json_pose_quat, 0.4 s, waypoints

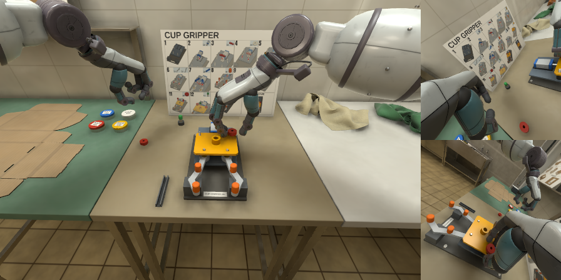R 720 -52 93, 1 0 -100, 5 100 0, 31, tips 22 32 153, 33 84 155, 9 84 154. L 823 246 125, 0 0 -100, -87 50 0, 8, tips 24 -38 133, 26 -78 136, 8 -54 93. Base. Camera 265 1 392, 80 2 -60, 2 -100 0
{"right": {"position": [0.720, -0.052, 0.093], "rotation": [0.005, 0.025, 1.000, -0.002], "gripper": 0.031, "thumb": [0.022, 0.032, 0.153], "index": [0.033, 0.084, 0.155], "middle": [0.009, 0.084, 0.154]}, "left": {"position": [0.823, 0.246, 0.125], "rotation": [0.001, -0.501, 0.866, 0.002], "gripper": 0.008, "thumb": [0.024, -0.038, 0.133], "index": [0.026, -0.078, 0.136], "middle": [0.008, -0.054, 0.093]}, "base": [0.000, 0.000, 0.000]}

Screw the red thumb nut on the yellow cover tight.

{"right": {"position": [0.722, -0.051, 0.093], "rotation": [0.001, -0.373, 0.928, -0.002]}, "left": {"position": [0.823, 0.247, 0.124], "rotation": [0.001, -0.501, 0.866, 0.001], "gripper": 0.007, "thumb": [0.024, -0.038, 0.134], "index": [0.026, -0.078, 0.135]}}
